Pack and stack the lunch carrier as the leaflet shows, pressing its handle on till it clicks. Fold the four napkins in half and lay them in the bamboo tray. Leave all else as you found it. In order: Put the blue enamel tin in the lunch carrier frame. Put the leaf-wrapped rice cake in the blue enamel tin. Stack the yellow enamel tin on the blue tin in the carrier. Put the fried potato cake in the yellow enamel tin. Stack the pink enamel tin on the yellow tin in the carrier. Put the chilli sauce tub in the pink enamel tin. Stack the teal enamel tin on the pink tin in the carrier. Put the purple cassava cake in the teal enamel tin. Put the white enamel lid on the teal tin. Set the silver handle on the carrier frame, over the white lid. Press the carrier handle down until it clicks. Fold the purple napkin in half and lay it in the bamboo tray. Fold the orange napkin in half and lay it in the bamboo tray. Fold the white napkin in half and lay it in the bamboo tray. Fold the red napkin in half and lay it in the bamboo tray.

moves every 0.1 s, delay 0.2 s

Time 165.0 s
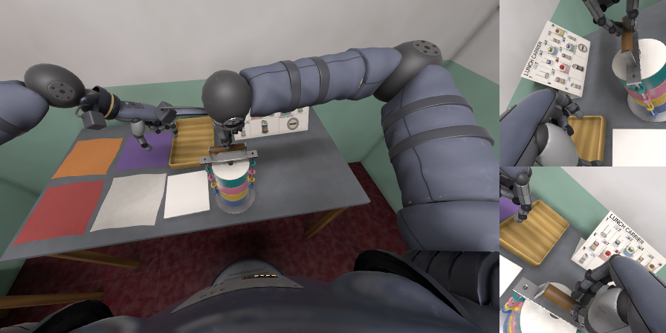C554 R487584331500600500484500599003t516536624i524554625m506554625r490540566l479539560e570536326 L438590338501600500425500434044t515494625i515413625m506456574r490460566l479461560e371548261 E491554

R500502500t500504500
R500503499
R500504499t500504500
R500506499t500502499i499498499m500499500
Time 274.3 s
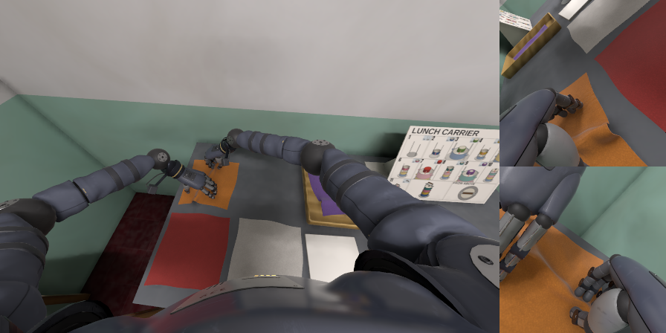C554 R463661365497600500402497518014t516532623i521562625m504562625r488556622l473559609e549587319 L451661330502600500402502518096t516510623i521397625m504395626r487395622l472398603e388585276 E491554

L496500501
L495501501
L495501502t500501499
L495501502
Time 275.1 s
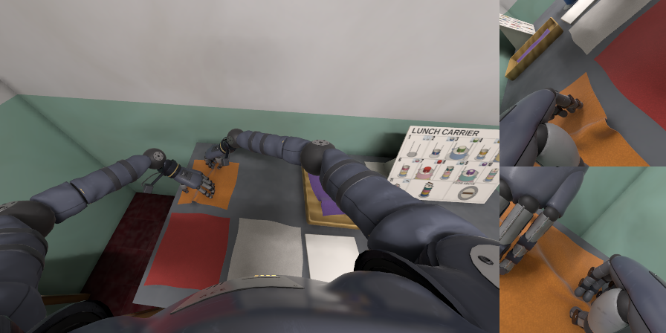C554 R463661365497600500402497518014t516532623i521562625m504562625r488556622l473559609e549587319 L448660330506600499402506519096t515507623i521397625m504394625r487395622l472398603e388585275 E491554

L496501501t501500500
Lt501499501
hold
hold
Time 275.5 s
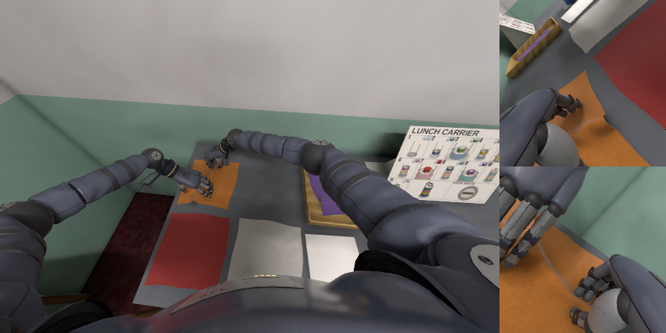C554 R463661365497600500402497518014t516532623i521562625m504562625r488556622l473559609e549587319 L447660331506600499402506519096t515507623i521397625m504394625r487395622l472398603e387585275 E491554

L499502501t501501500
hold
Lt501502499
L499501500t501499500i500501500m500503500r500502500l500501500
L499497501
L501493501500499501500t500499501i500503500m500505500r500504500l500502501
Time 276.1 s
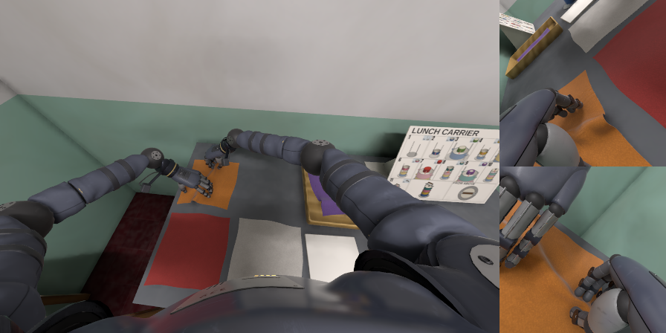C554 R463661365497600500402497518014t516532623i521562625m504562625r488556622l473559609e549587319 L446660331505600499402505519095t516505624i521397625m504394625r487395622l472398603e387585275 E491554

L505489501501499502500t499501501i500497499
L509488500501500502500t499500501i500498499m500504501r500504500l499500500
L515490499500500502500t499499500e501492506
L520494498t500498500m500503501r500503500l499500500
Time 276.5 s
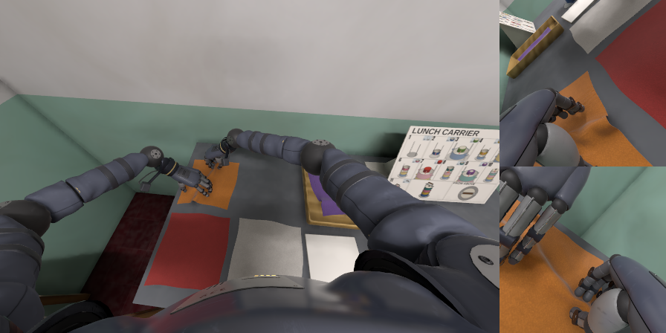C554 R463661365497600500402497518015t516532623i521562625m504562625r488556622l473559609e549587319 L448657331503600500402503518089t515506625i521402627m504400625r487399622l473402606e387583275 E491554

L520498498500500501500m500502499
L518502498m500501499
L514505498l500498499
L510507498t500497500i500494498m500501500
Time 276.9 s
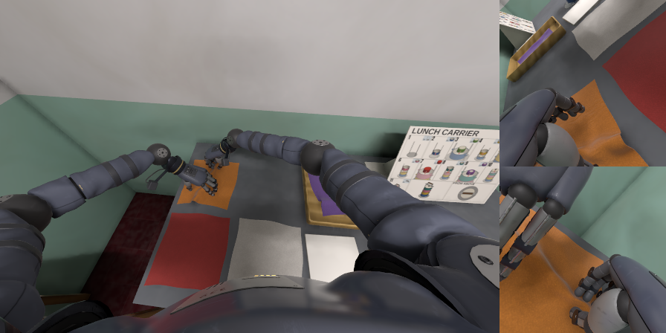C554 R463661365497600500402497518015t516532623i521562625m504562625r488556622l473559609e549587319 L454655330501600500402501518085t515504625i520405627m504403626r487402622l472404607e388582277 E491554

L505508500t500491501i500497499m500503500
L502509500t500500499i501496498m500500501
L500508500500500499500m500499500
L500507500
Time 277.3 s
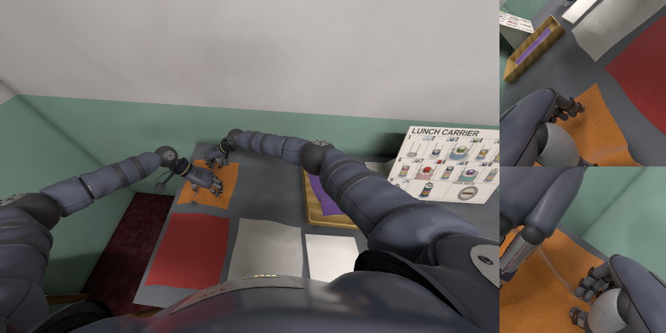C554 R463661365497600500402497518015t516532623i521562625m504562625r488556622l473559609e549587319 L459658330501600500402501518081t515500625i520404627m504404625r487402622l473404607e390584279 E491554

L500505500i500496498
L500503500t500499500i500496498m500502500r500502500l500499500
L499502501t500498500i500494498m500501500r500503500
L498502501t500491501i500495499m500502500
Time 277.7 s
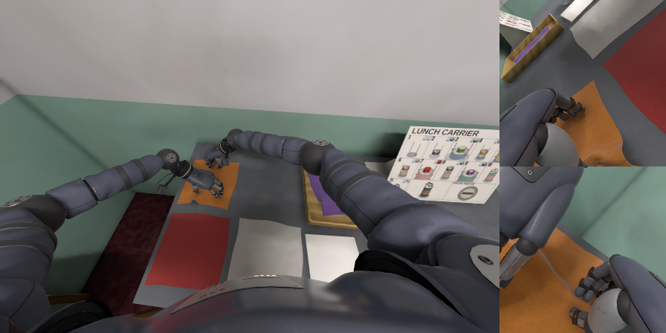C554 R463661365497600500402497518015t516532623i521562625m504562625r488556622l473559609e549587319 L459661330502600500402502518083t515503624i521405627m504403625r487402622l473404607e391586279 E491554

L497501500t500484501i499500500m500504500r500502500l500501500
L497501500t500479501i500504501m500505501l500501501
L498502500m500505500r500502500l500501501
L499502500t501484499i500505500m500504500r500503500l500502501
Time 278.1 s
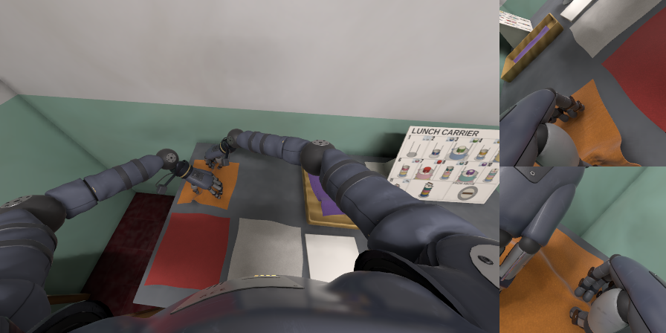C554 R463661365497600500402497518015t516532623i521562625m504562625r488556622l473559609e549587319 L458661330502600500402502518079t515498624i521402627m504406625r487405622l473404607e391586278 E491554

L499502500t501486499i500504500m500503500l500503501
L499503500t501487498i500505499m500504500r500504500l500504501
L498502500t501488498i500507499m500507499r500507500l500505501
L498502499i500507499m500507499r500507500l499503500
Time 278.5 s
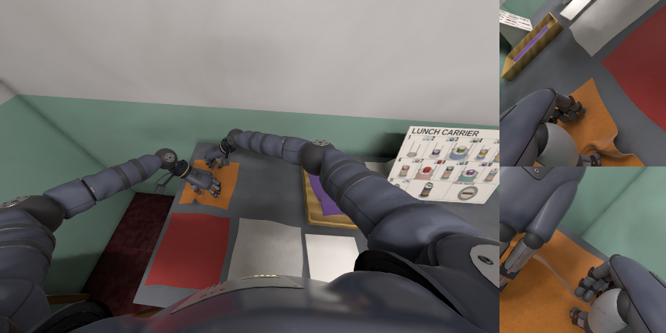C554 R463661365497600500402497518015t515532623i521562625m504562625r488556622l473559609e549587319 L457661330501600500402501518059t515484625i521408627m504412625r487408622l473408608e391585278 E491554

L498502500t500493499i500506499m500507500r500507500l499503499
L497501500t500499500r500506500l500505500
L497501500t499504500m500501500r500503500l499501499
L497501500t499511501i500504499m500499500
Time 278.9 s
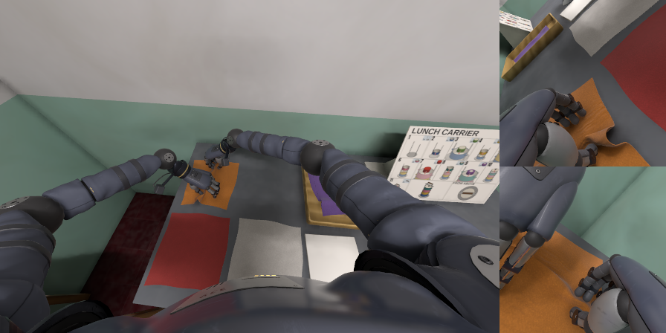C554 R463661365497600500402497518015t516532623i521562625m504562625r488556622l473559609e549587319 L456661330502600500402502518042t516473623i521413626m504419625r487416621l473416611e390586278 E491554

L497501500t499514501m500498500
L497501501t499511502i500506500m500500501r500502500l500501499
L497501501t499510501i500503500
L497501501t500509501m500501500
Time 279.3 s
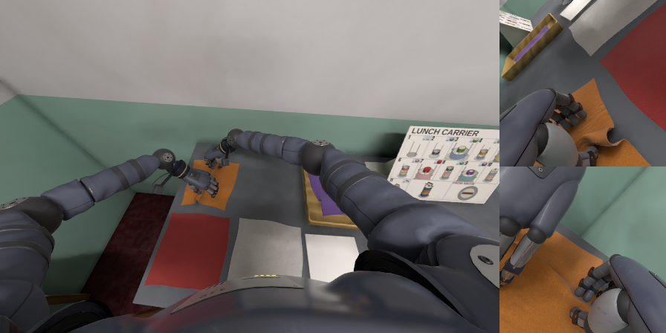C554 R463661365497600500402497518014t516532623i521562625m504562625r488556622l473559609e549587319 L455661330502600500402502518044t515478623i521418625m504420625r487419622l472417610e390586277 E491554

Lt500509501
L498502500t500508501
hold
Lt500507500
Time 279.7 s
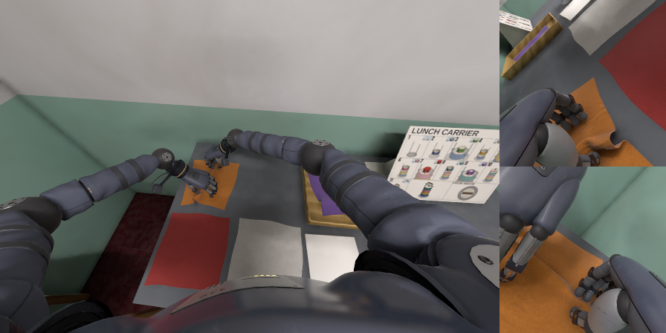C554 R463661365497600500402497518014t516532623i521562625m504562625r488556622l473559609e549587319 L455661330502600500402502518048t515484624i521421625m504421625r487421622l472419609e390585277 E491554

Lt500503500r500503500l500503500
L500502500499500499500t500495499i500503500m500501500r500505500l500505500
L501502500t501489499i500505500m500503500
L503502500t501484497i500508499m500505499r500503500l500503500
L504502499t501487498i500505499r500503500l500502500
L505501499t501486497i500506499m500505499r500504500l500504500
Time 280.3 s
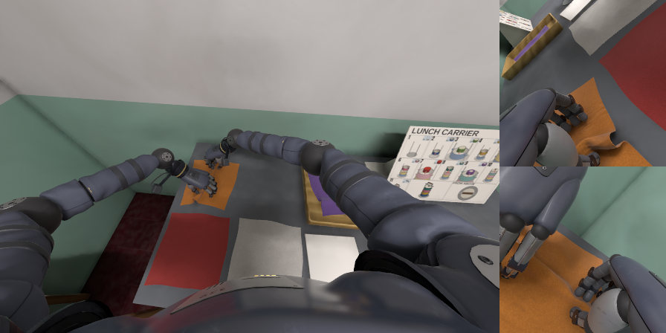C554 R463661365497600500402497518015t516532623i521562625m504562625r488556622l473559609e549587319 L455661330502600499402502518045t515483624i521424625m504422625r487425622l472423609e390585277 E491554

L504500500500500499500t501494500r500504500l500504500
L503500500t501491499i500506500m500505500r500504500l500504500
L502500500500500499500t500497500i500503500r500504500l500504500
L502500500t499510502i500498501m500501501r500499500l500499500
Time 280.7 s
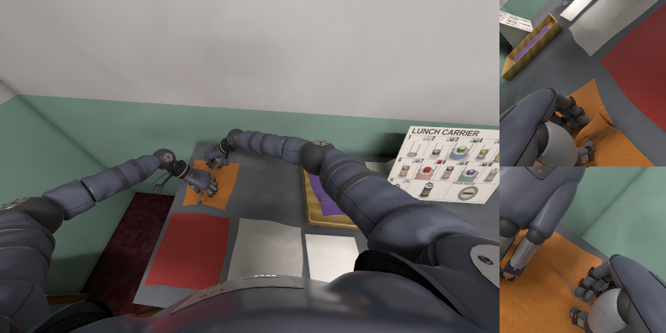C554 R463661365497600500402497518015t516532623i521562625m504562625r488556622l473559609e549587319 L456661330503600499402503518023t516468622i521431624m504428624r487429622l472427609e390586277 E491554

L502500500t499504502i500498501m500499501r500503500l500503500
L502500500t500496499i500502500m500501500
L501501500500500499500t501487497i500507499m500503499r500503500
L502501500t501487496i500507498m500504499r500502500l500502500
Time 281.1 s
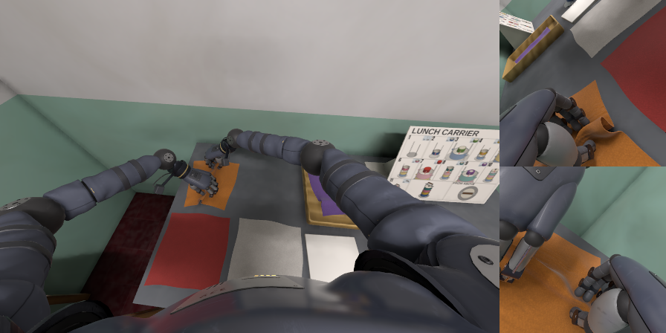C554 R463661365497600500402497518015t516532623i521562625m504562625r488556622l473559609e549587319 L457661330504600499402504518023t516469623i521432625m504430625r487431622l472429609e391586278 E491554

L502500500i500505499
Lt500497500m500502500r500502500l500502500
Lt499503502i500499501r500502500l501502500
Lt499505503i500498501m500500501r500502500l501502500
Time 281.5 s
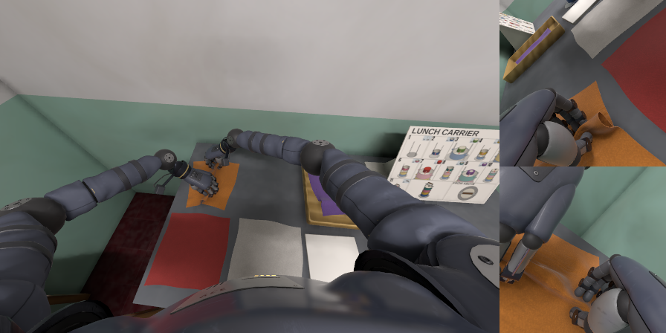C554 R463661365497600500402497518015t516532623i521562625m504562625r488556622l473559609e549587319 L458661330505600499402505518005t517457620i521439623m504434624r487435622l472433609e391587277 E491554

Lt499506502r500502500l500503500
Lt499505502i500498501r500502500
Lt499505501r500502500l500502500
hold
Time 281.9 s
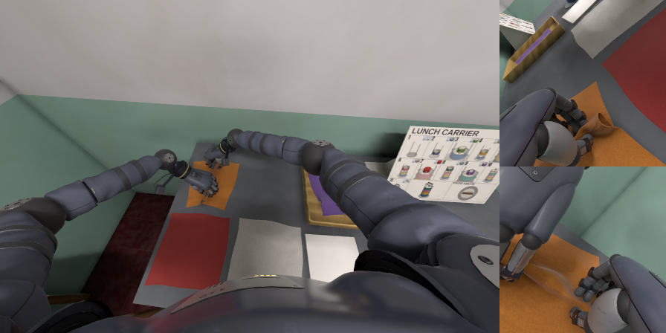C554 R463661365497600500402497518015t516532623i521562625m504562625r488556622l473559609e549587319 L458661330505600499402505518009t516460622i521438624m504434625r487438622l473436609e391587278 E491554

Lt500503501r500501500
Lt500503501
Rt500500501i500499500m500499500 Lt500501501
Rt500505499i500496499m500498499 L501501500500500501500t500496499i500503499m500502499
Rt501511497i500493498m500496499l500499500 Lt501490497i500506498m500503499
Rt501515495i500491497m500495498r500499500l500498500 L502501500500500501500t501488496i500507498m500504499
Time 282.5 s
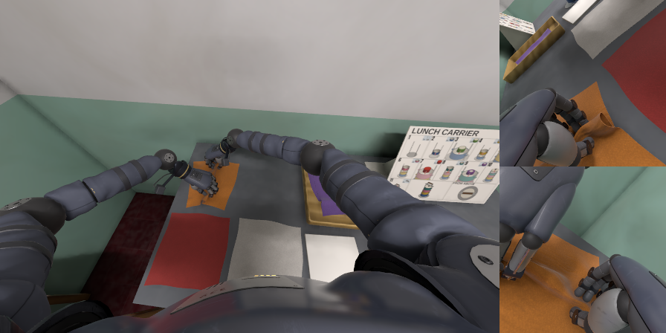C554 R463661365497600500402497518014t516532624i521561625m504561625r488556622l473559609e549587319 L458661330504600499402504518012t515463623i521437625m504434625r487440622l473438609e391587278 E491554

L502500500r500501500l500501500
Rm500497499r500498500 L503500500t501493497i500504499e500497502
Rl500499500 Lm500502500l500501500
Rt500507498i500495499 L502500499r500501500l500501500
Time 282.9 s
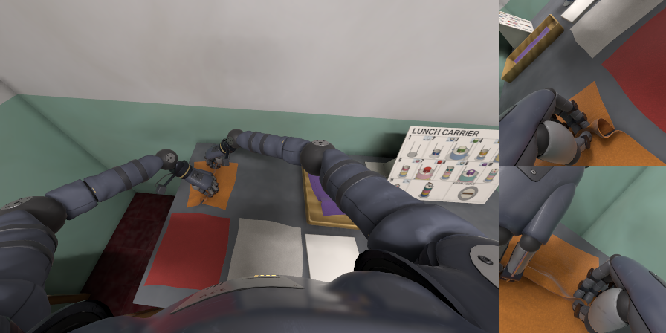C554 R463661365497600500402497518000t516542621i521555624m504557624r488556622l473557609e549587319 L458661330503600499402503518000t516455621i521441624m504438624r487440622l472438609e391586278 E491554

Rm500497500r500499500l500499500 Li500504499
Rr500499500l500499500 L501500500i500505499r500501500l500501500
Rt500508497i499494498m500496499r500498500l500498500 Lt501494498
Rt500509497i499493498 Lm500501500r500501500
Ll500501500
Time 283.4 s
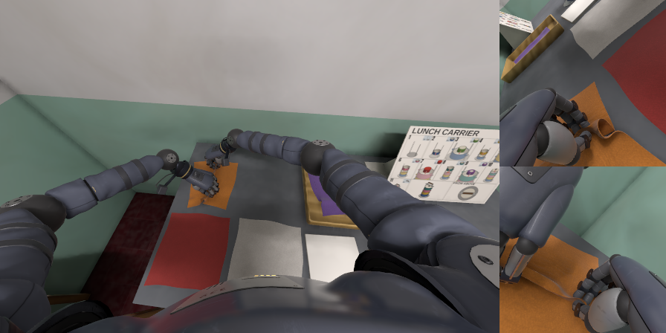C554 R463661365497600500402497518000t516541622i521555624m504556624r488553622l472555609e549587319 L459661329503600499402503518000t516455621i521442624m504440624r488442622l472440609e391586279 E491554

Rr500499500l500499500 Lt501493498i499505499m500502500r500501500
R500500500t501510497m501496499r500499500 Li499506498l500501500
Ri500492497l500499500 Lr500501500
R500499500r500499500 L500500500t501492497i500507498m500502499r500502500l500501500
Rt500511496m500495498r500499500l500499500 L500499500
R500499500 Ll500501500
R500498500r500499500 L500498500l500501500
R500497500 L500497500
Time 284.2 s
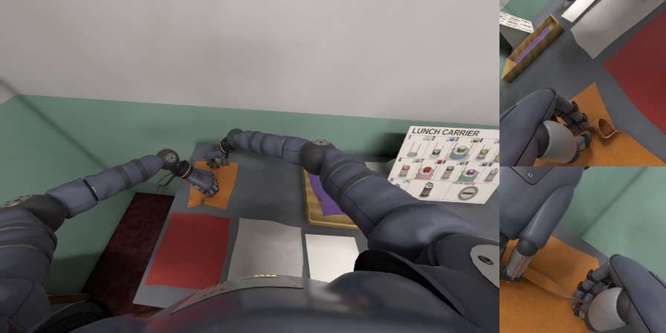C554 R463661365497600500402497518000t517541623i521555625m505556625r488551622l472553609e549587319 L459661329503600499402503518000t516454621i521442625m504441624r488444622l472441609e391585279 E491554

R500497500 L500496500t501492497m500502500
R500496500 L501496500
R500494500 L501495500
R500493500 L500493500i499508497r500501500l500501500
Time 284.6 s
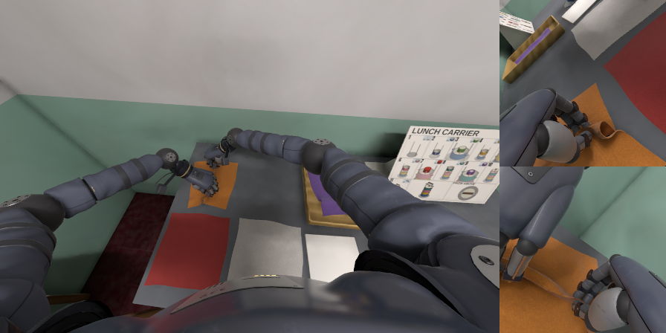C554 R463659365497600500402497518000t517541623i521555625m504555625r488550622l472552609e550586320 L459659330503600499402503518000t516454621i521442625m504442624r488444622l472442609e391585278 E491554

R500492500 L500492499t501491496
R501491500e503492504 L500492499
R501491500 L500492500
R500492500 L500492500
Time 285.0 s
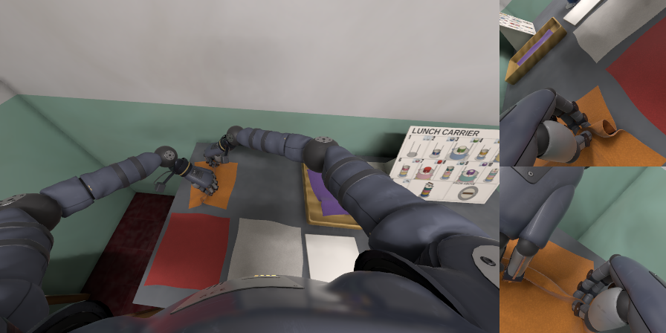C554 R463657365497600500402497518000t517541623i521555625m504555625r488550622l472552609e550585320 L459657329503600499402503518000t516454622i521442625m504442624r488445622l472443609e390584278 E491554

R500496499 L500495500
L500498500
hold
hold
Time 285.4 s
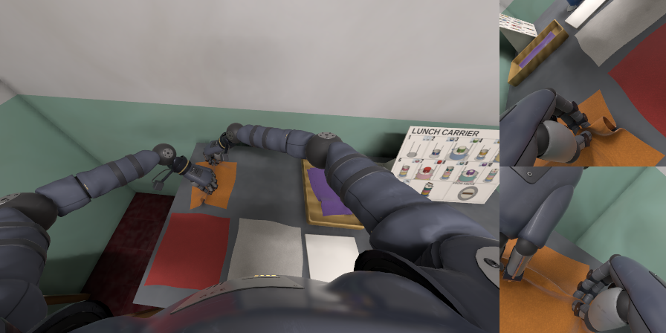C554 R463654365497600500402497518000t516541623i521555625m504555625r488550622l472552609e552582321 L459654329503600499402503518000t516454621i521442625m504442624r488445622l472443609e389583278 E491554

R500497500 L500497500
R500493500 L500493500
R500489500500499499500 L500489500
R500487500 L501488500500499500500
R500487500 L500487500
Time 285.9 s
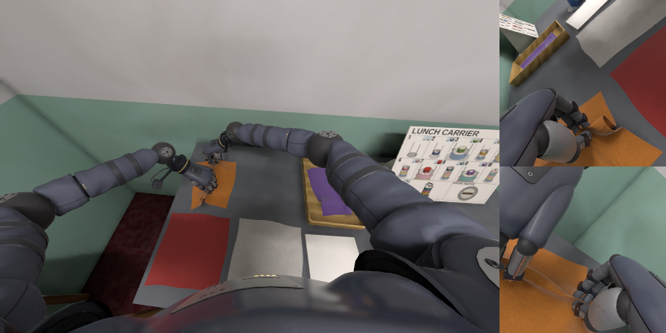C554 R463652365497600500402497518000t516541623i521555625m504555625r488550622l472552609e552582322 L459652329503600499402503518000t516454621i521442625m504442624r488445622l472443609e389582278 E491554

R501487500500499500500 L500486500500499500500
R501486500 L501486500
R501486500500499499500 L501487500500499500500
R500487500 L500487499e496492500
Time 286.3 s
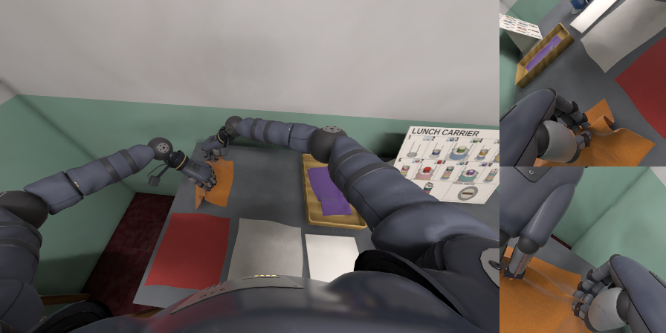C554 R463646365498600501401498517000t516541623i521555625m504555625r488550622l472552609e553579323 L459646330503600500401503517000t516454621i521442625m504442624r488445622l472443609e387580278 E491554

R499486499499499500500 L499487500500499499500e496491500
R500486499499499500500 L500486500
R501486500500499499500 L501486500500499500500
R501487500 L501486500
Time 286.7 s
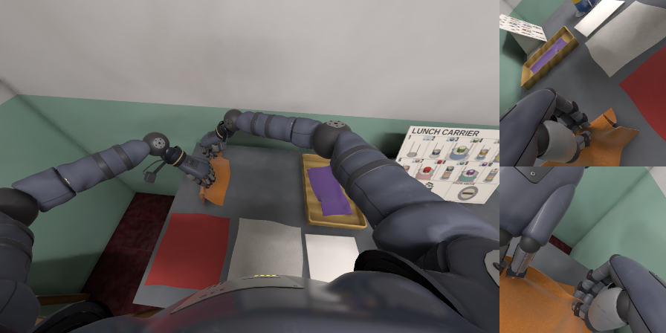C554 R463640365498600500401499515000t517541623i521555625m504555625r488550622l472552609e554576324 L459640330504600500401504515000t516454621i521442625m504442624r488445622l472443609e386576278 E491554

R500487500500499500500e501490503 L500487500500499500500
R500487500500499500500 L500487500
R500486500500499499500 L500487500
R501489500 L500489500500499500500
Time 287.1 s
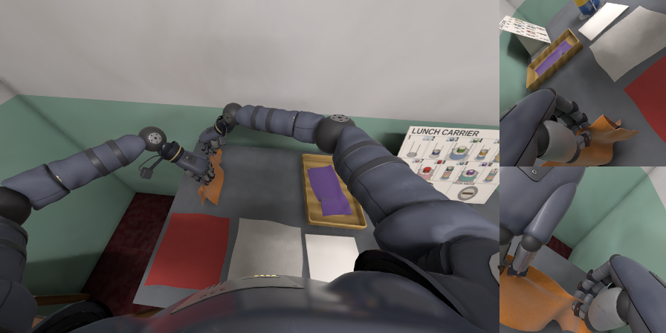C554 R463635365499600500401499514000t517541623i521555625m504555625r488550622l472552609e555572325 L459635330504600500401504514000t516454621i521442625m504442624r488445622l472443609e385574277 E491554

R500492500 L500492500
R500496500 L500496500
R500498500
hold
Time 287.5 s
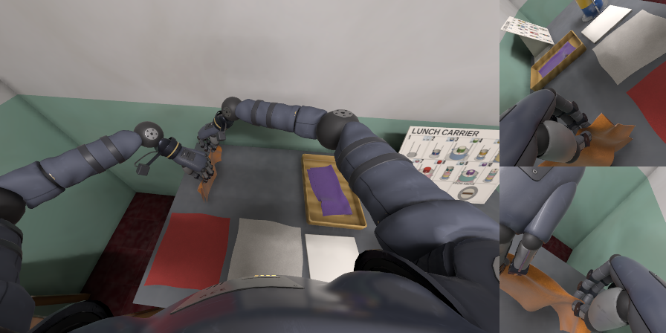C554 R463630365500600500401500513000t517541623i521555625m504555625r488550622l472552609e556569326 L459630330504600500401504513000t516454621i521442625m504442624r488445622l472443609e384572277 E491554

hold
hold
hold
hold
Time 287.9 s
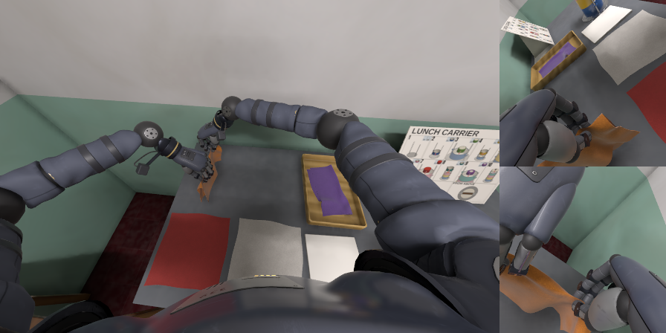C554 R463630365500600500401500513000t517541623i521555625m504555625r488550622l472552609e556569326 L459630330504600500401504513000t516454621i521442625m504442624r488445622l472443609e384572277 E491554

hold
hold
hold
hold
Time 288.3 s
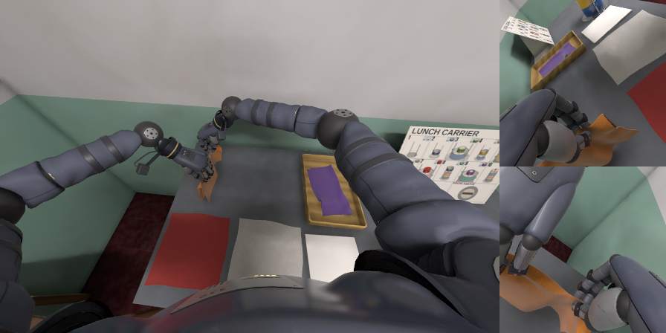C554 R463630365500600500401500513000t517541623i521555625m504555625r488550622l472552609e556569326 L459630330504600500401504513000t516454621i521442625m504442624r488445622l472443609e384572277 E491554

hold
hold
hold
hold
